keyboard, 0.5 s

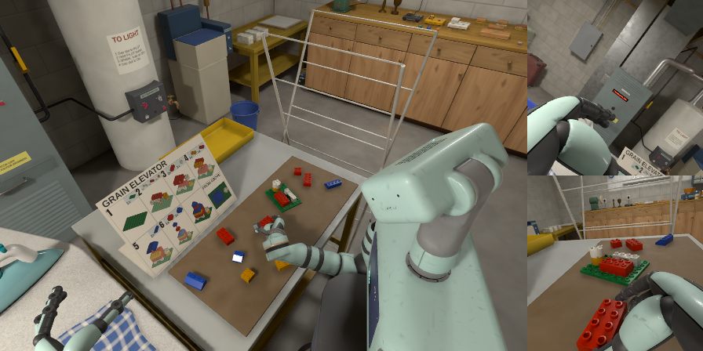R -5 866 687, -55 63 55, 71 0 71, 52, tips 13 -5 105, 12 83 105, 5 37 62. L -241 397 192, 7 13 99, 100 -3 -7, 81, tips 13 10 103, 18 -89 104, 3 -89 105. Base. Camera 893, -1 68 74, 100 1 0

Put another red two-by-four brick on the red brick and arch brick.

R> a2 f3 w2 e1 x13 thumb 0 5 0 index 0 -8 0
